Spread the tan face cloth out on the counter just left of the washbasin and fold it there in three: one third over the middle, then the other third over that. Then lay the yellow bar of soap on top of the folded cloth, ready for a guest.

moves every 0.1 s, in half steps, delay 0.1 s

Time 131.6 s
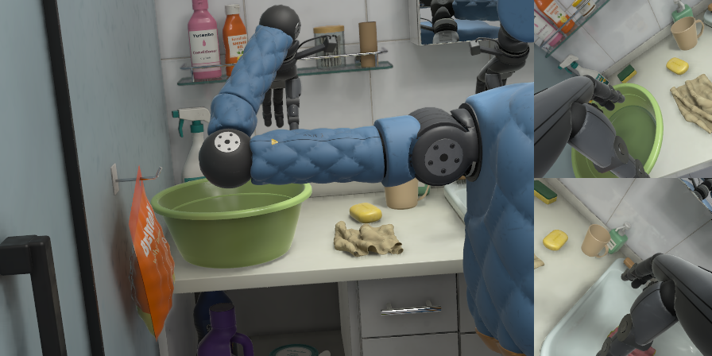C513 R611576689500600500488500599096t517487622i529606624m506607625r482607621e691538677 L507567663500600500512500401096t517513622i529394623m506393625r482393621e482565583

R502498498 L502496498
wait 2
L504498497
Le501506504
hold
Le498508511
hold
Le499514516
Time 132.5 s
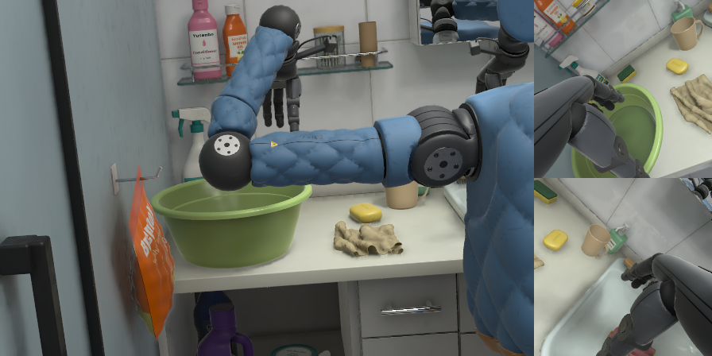C513 R611576689500600500488500599096t517487622i529606624m506607625r482607621e691538678 L507567663500600500512500401096t517513622i529394623m506393625r482393621e482567585

R504496497 Le501522526
Le500534535
Le501528528
hold
hold
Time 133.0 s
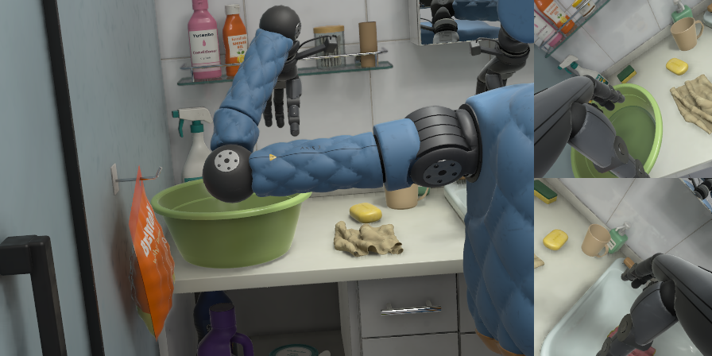C513 R611576690500600500488500599096t517487622i529606624m506607625r482607621e691538677 L507567664500600500512500401096t517513622i529394623m506393625r482393621e482573592

hold
hold
hold
L523500512e500488512
L544506528e504492540
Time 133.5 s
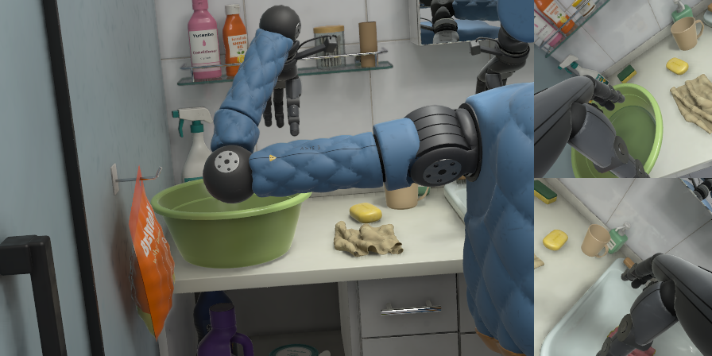C513 R611576689500600500488500599096t517487622i529606624m506607625r482607621e691538677 L508567664500600500512500401096t517513622i529394623m506393625r482393621e482572593

L568510548e509510578
L587516563e517506601
L599528569e519496590
L596542567e526502585
L587566559502502500500e525526566
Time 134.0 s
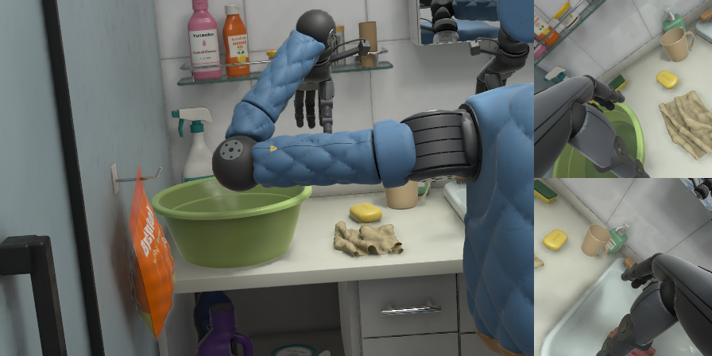C513 R611576690500600500488500599096t517487622i529606624m506607625r482607621e691537677 L529573679500600500512500401096t517513622i529394623m506393625r482393621e487572615

L575588551e524542550
L561604541502502500500e520550531
L551610535
L547614532502502500500
L549614531
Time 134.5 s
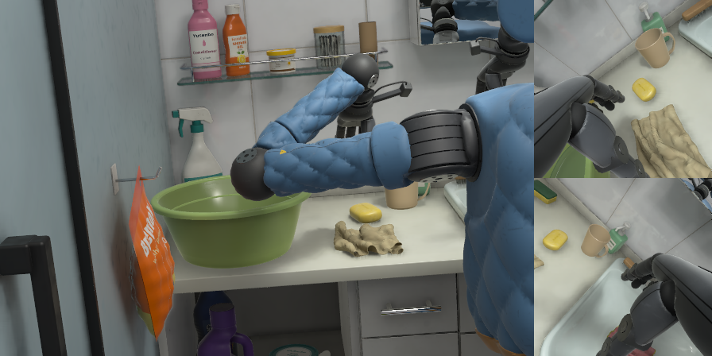C513 R611575689500600500488500599096t517487622i529606624m506607625r482607621e691538677 L546599692500600500511500401096t517513622i529394623m506393625r482393621e493585624

L547610532502502500500
L544604530502504502500
L535582522
L523554514
L511524506
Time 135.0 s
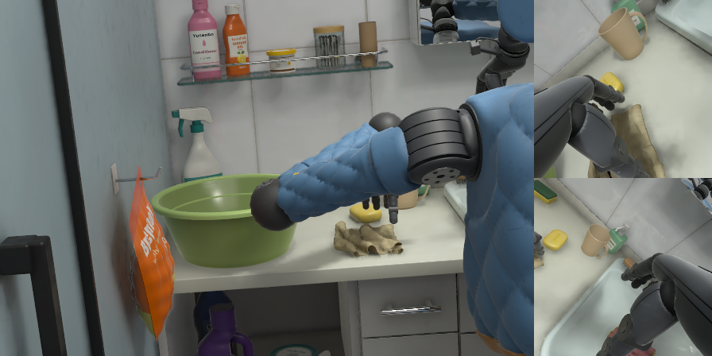C513 R611576689500600500488500599096t517487622i529606624m506607625r482607621e691538677 L557627700499600501508501400096t517513622i529394623m506393625r482393621e500598627

L504506501
hold
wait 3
L502496498
L504494497
hold
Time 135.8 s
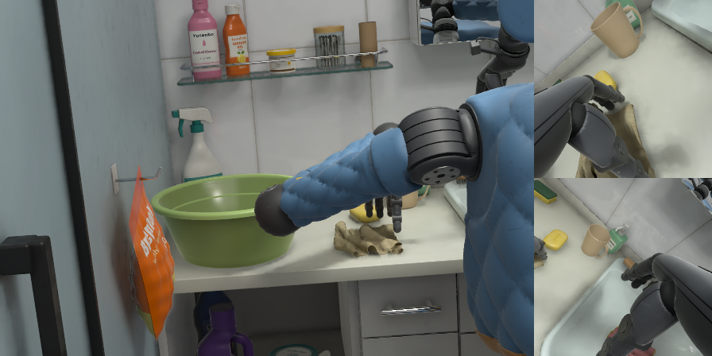C513 R611576689500600500488500599096t517487622i529606624m506607625r482607621e691538677 L558629700499600501509501400096t517513622i529394623m506393625r482393621e500599627

L502494498
hold
hold
L502500498
L498504498
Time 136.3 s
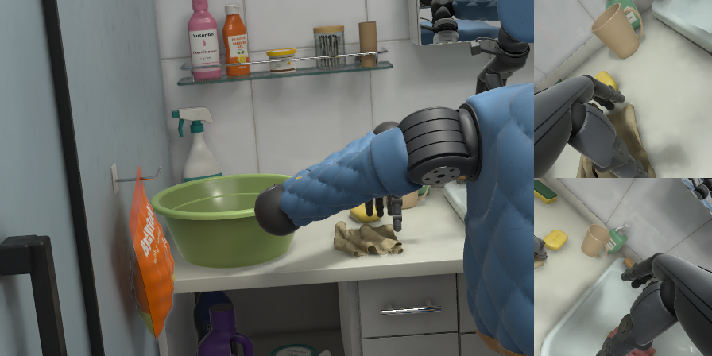C513 R611576689500600500488500599096t517487622i529606623m506607625r482607621e691538677 L558628700499600501508501400096t517513622i529394623m506393625r482393621e500599627

L496506499500502498500
L496506499
L496506499500502500500
L498508498
L500508498
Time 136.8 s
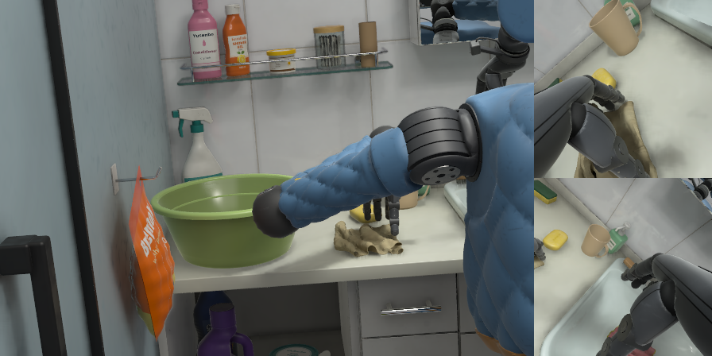C513 R611576689500600500488500599096t517487622i529606624m506607625r482607621e691538677 L556631700500600501507501400096t517513622i529394623m506393625r482393621e499599625

L502508498
L502508498
L502508498
L502508500
L502508500
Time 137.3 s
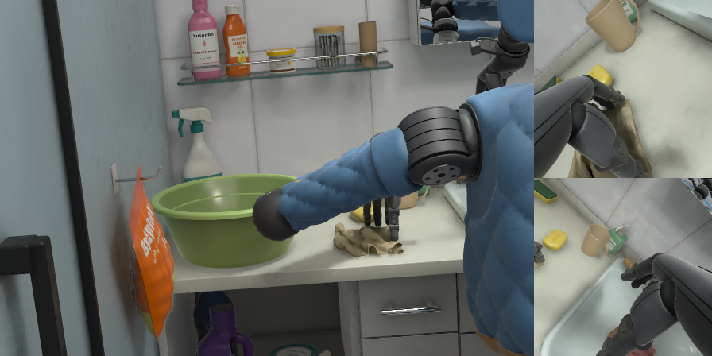C513 R611576689500600500488500599096t517487622i529606624m506607625r482607621e691538677 L556634700500600501507501400096t517513622i529394623m506393625r482393621e499601624

L504508497
L502508498
L502510498
L502496498
hold
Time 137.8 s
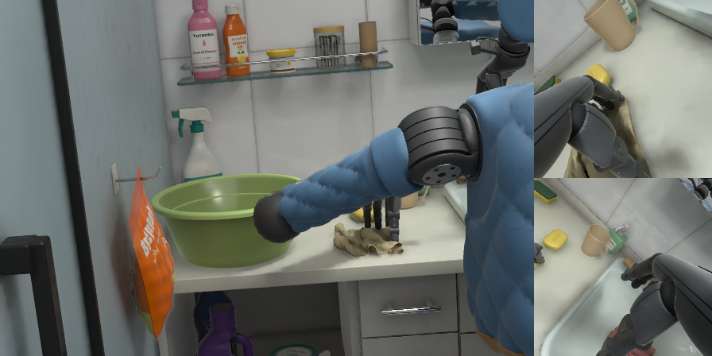C513 R611576689500600500488500599096t517487622i529606624m506607625r482607621e691538677 L556635700500600501507501400096t517513622i529394623m506393624r482393621e499601624

hold
hold
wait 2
L502500500
L506502499
L521502494
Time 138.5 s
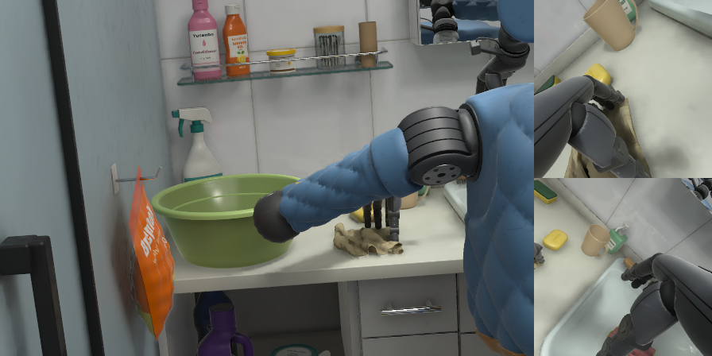C513 R611575689500600500488500599096t517487622i529606624m506607625r482607621e691538677 L556635701500600501507501400096t517513622i529394623m506393624r482393621e499601624

L539502491500502500500
L559502489
L572502484498504498500
L578502483
L578500483500502500500t502499501m500502501
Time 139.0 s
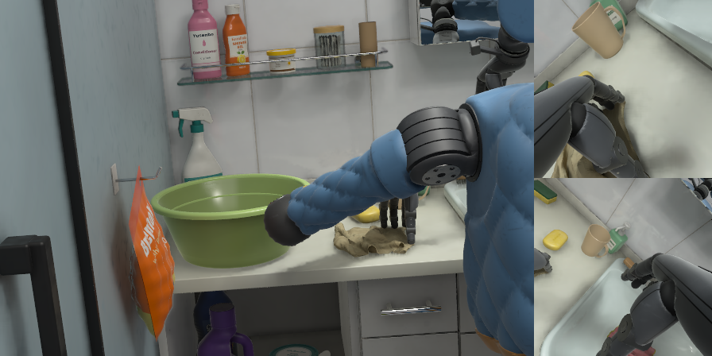C513 R611576689500600500488500599096t517487622i529606624m506607625r482607621e691538677 L569635698500600501505501400096t516513622i529394623m506391624r482393621e507606631

L578500483500502500500t501499500
L574500484498504500500m500503501e548514538
L562500486t500501500e541508533
L547500489m500503501
L527500493
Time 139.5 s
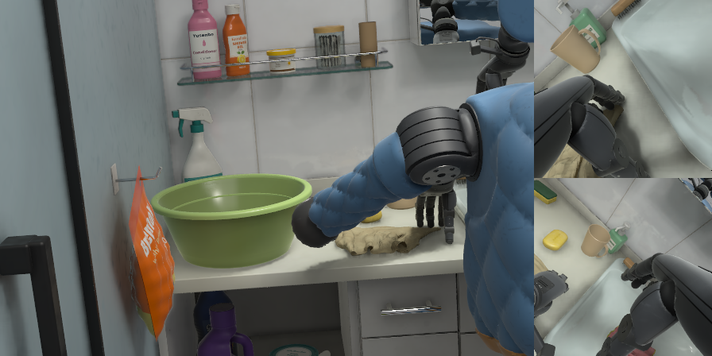C513 R611576689500600500488500599096t517487622i529606624m506607625r482607621e691538677 L586635695500600502504502400096t517513622i529394623m506392625r482393621e519610640

hold
hold
hold
L495484497
L485466495500502498500
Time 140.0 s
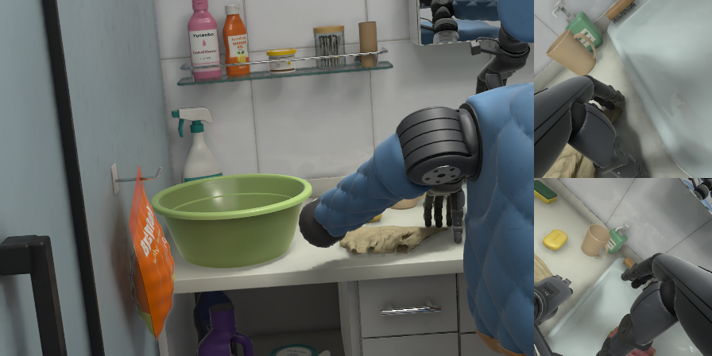C513 R611576689500600500488500599096t517487622i529606624m506607625r482607621e691538677 L588634694500600501504501400096t517513622i529394623m506394625r482393621e519610641

L454460493504504499500
L424464488506508501500m500499499
L406478485506510501500
L408488487508510498500
L429494489506508499500m500499500e438466432
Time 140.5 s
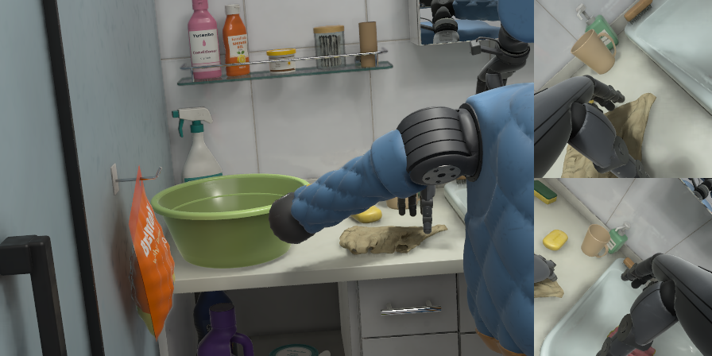C513 R611575689500600500488500599096t517487622i529606624m506607625r482607621e691538677 L568627692501600507497507400096t517513622i529394623m506394624r482393621e501603626

L454494493504504501500
L479496496502502502500
hold
hold
hold
hold
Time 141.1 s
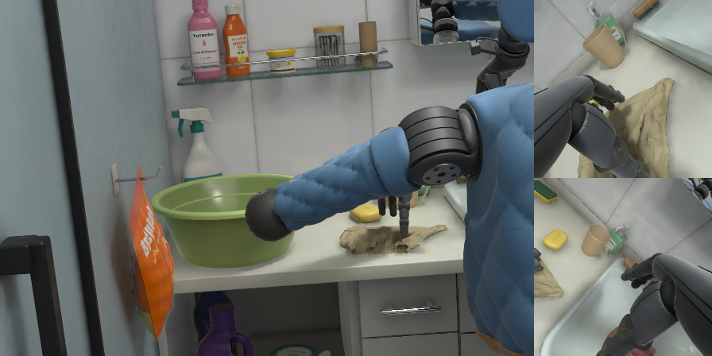C513 R611576689500600500488500599096t517487622i529606624m506607625r482607621e691538677 L562627691501600509495509401096t517513622i529394623m506393625r482393621e496599620

hold
L504498499
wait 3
L510502510
L519508525
L524518532
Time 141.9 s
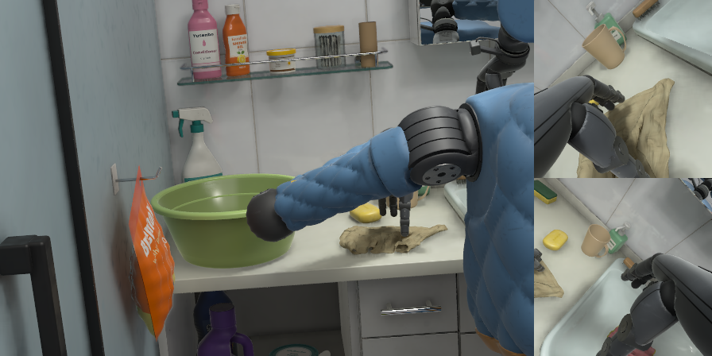C513 R611575689500600500488500599096t517487622i529606624m506607625r482607621e691538677 L563628693501600508494508401096t517513622i529394623m506393625r482393621e498601623

L522524530
L516524517
L507520505
L502512498
hold
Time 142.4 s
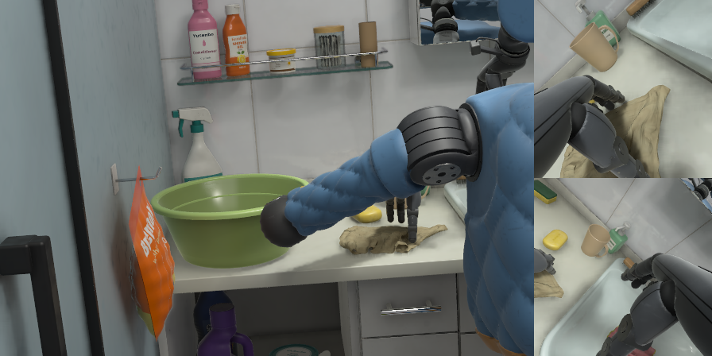C513 R611576689500600500488500599096t517487622i529606624m506607625r482607621e691538677 L567634699500600508495508401096t517513622i529394623m506393625r482393621e502604626

hold
L517500493500496500500
L534498485502494500500
L553498478502494500500
L565500475500492500500
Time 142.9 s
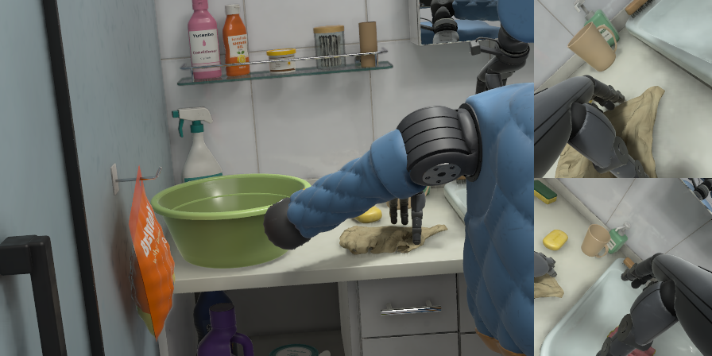C513 R611576689500600500488500599096t517487622i529606623m506607625r482607621e691538677 L571634697500600509497509400096t516513622i529394623m506393625r482393621e506607629

L568500475500490500500
L566498475500490500500e552522539
L555498477
L540498484502496500500t502500500
L521498492502496500500
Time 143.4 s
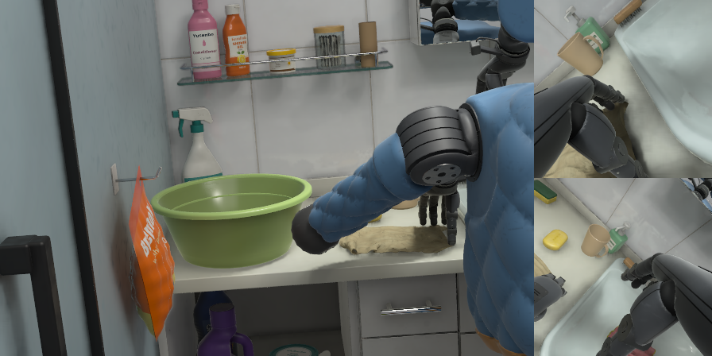C513 R611576689500600500488500599096t517487622i529606624m506607625r482607621e691538677 L587634691500600509504508400096t517513622i529394623m506393625r482393621e518613637

hold
hold
hold
hold
hold
L500496498
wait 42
L497480496
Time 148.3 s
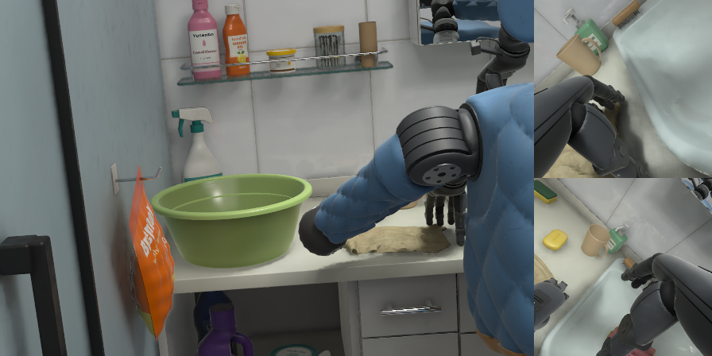C513 R611576689500600500488500599096t517487622i529606624m506607625r482607621e691538677 L589634691500600509505509401096t517513622i529394623m506393625r482393621e519613637

L489466494
L463466489
L440478483
L440502483
L457522488
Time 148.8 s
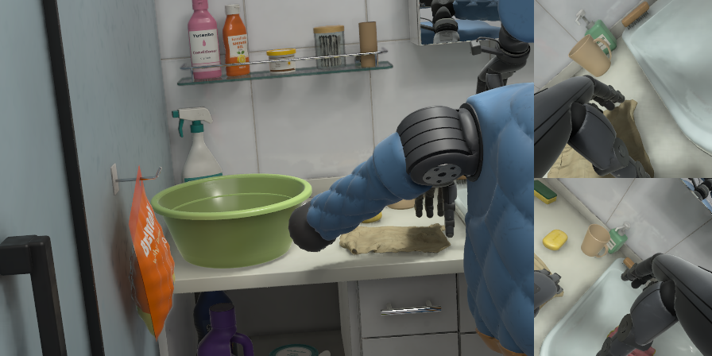C513 R611575689500600500488500599096t517487622i529606623m506607625r482607621e691538677 L579629688500600509505509401096t517513622i529394623m506393625r482393621e510610632

L480528492
L495522497
L500514498
hold
L502500498t499499500
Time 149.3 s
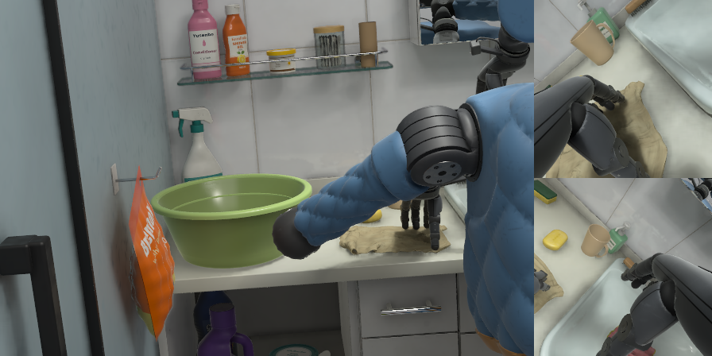C513 R611575689500600500488500599096t517487622i529606624m506607625r482607621e691538677 L575634687500600509505509401096t518513622i529394623m506393625r482393621e507610627

hold
hold
L522500488500492502500e522508520
L543500478500484502500
L552498476502482500500
L548498476502482500500
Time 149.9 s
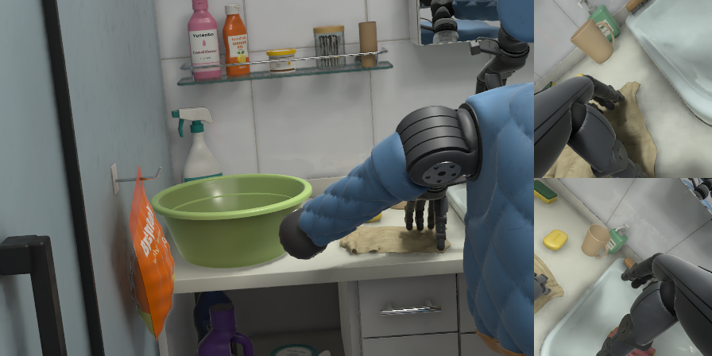C513 R611576689500600500488500599096t517487622i529606624m506607625r482607621e691538677 L580634685499600509513509401096t515512621i529394623m506393625r482393621e515614632

L530498484t502500500
L513498493500496500500t503500500
Lt501501500
hold
hold
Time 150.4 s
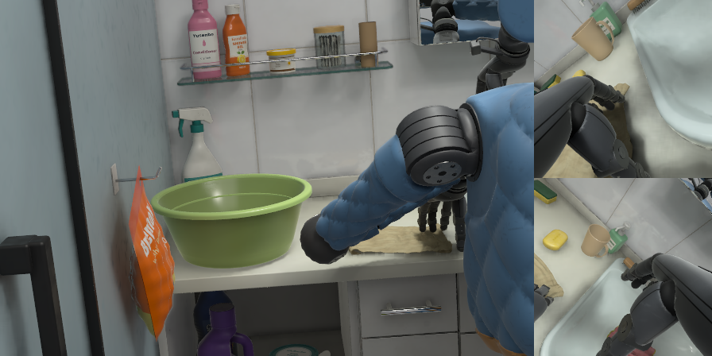C513 R611576689500600500488500599096t517487622i529606624m506607625r482607621e691538677 L585634682499600509519509402096t517513622i529394623m506393625r482393621e519616635

hold
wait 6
L486476503
L467458508500504500500
L435466521496514501500
L406486532494524501500e405446441
